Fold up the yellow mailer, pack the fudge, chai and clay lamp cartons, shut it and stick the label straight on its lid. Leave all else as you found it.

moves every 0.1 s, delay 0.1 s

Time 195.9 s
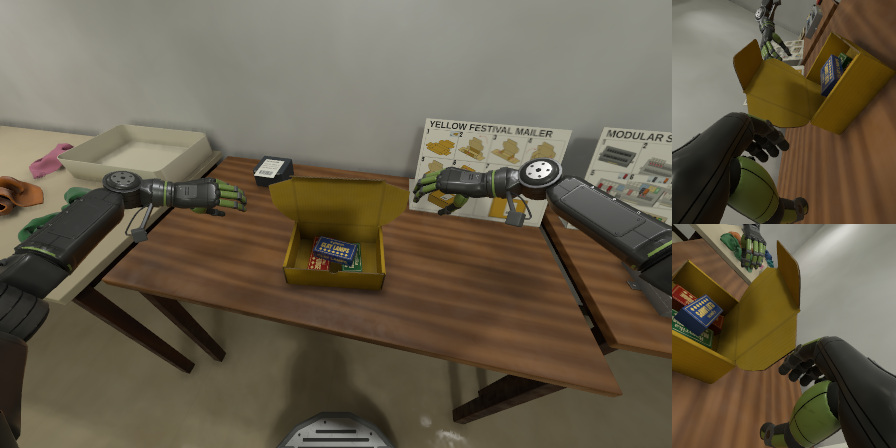C545 R559605376470588536410461521058t514510624i521583626m504583626r487584622l473586609e614569284 L429611379538580546408538510057t515489625i521417625m504416625r487416622l474417611e388576288 E500545

R504514522514478494500 L518498518500507504500
R503511519512480495500 L517497514500506504500
R503510516511482496500 L515497512500506503500
R502507511508487497500 L510498508500504502500
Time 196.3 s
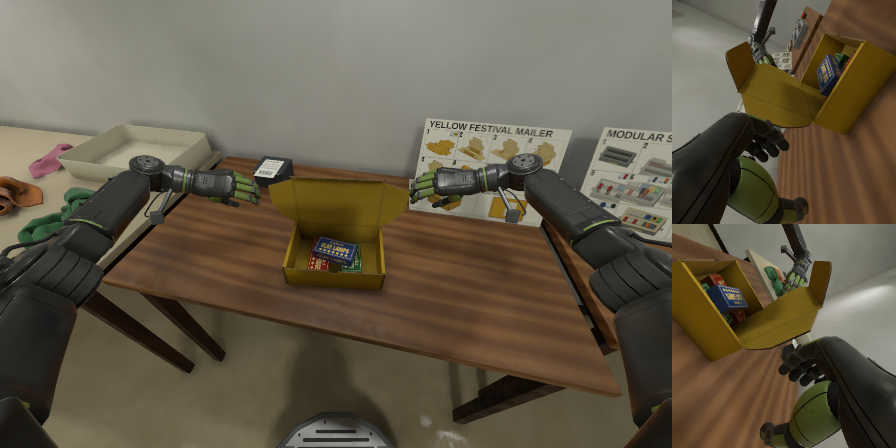C545 R560610385463583541407466486058t514510624i521583626m504583626r487584622l473586609e598572298 L436611386538582543408533519057t515489625i521417625m504416625r487416622l474417611e401572300 E500545

L505498503
L501499499500500501500
hold
R501499498
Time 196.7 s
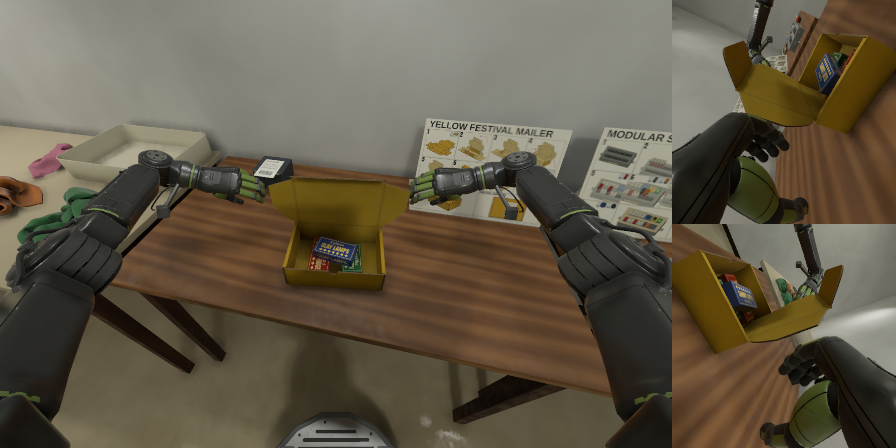C545 R560611386462582542407468480058t514510624i521583626m504583626r487584622l473586609e594571301 L437611387538583542407532521057t515489625i521417625m504416625r487416622l474417611e404571302 E500545

hold
hold
L500498498
hold
